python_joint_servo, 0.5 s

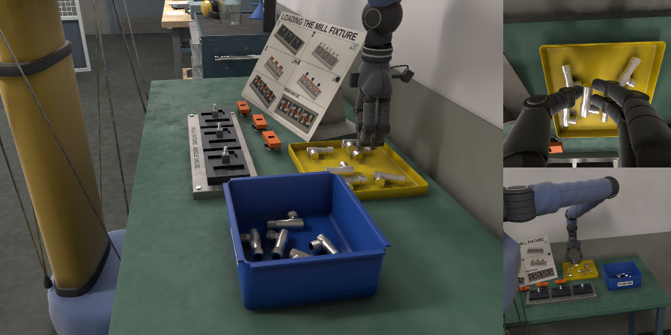R joints 89 47 -121 91 -57 -3 -139, 762 -399 69, 1 0 -100, 5 -100 0, 13, tips 0 -18 176, 15 17 178, -15 17 178. Torso joints 935. Base. Camera 486 -1255 456, 2 88 -47, 100 -2 0
arm.servo_j([1.546, 0.825, -2.116, 1.597, -0.996, -0.045, -2.421])
arm.gripper.move(0.013)
arm.move_thumb(0.000, -0.018, 0.176)
arm.move_index(0.015, 0.017, 0.178)
arm.move_middle(-0.015, 0.017, 0.178)
torso.move(0.935)
base.move(0.000, 0.000, 0.000)

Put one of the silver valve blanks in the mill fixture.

arm.servo_j([1.559, 0.893, -2.126, 1.909, -1.000, -0.225, -2.266])
arm.gripper.move(0.000)
arm.move_thumb(0.000, 0.004, 0.165)
arm.move_index(0.015, -0.001, 0.171)
arm.move_middle(-0.015, -0.001, 0.171)
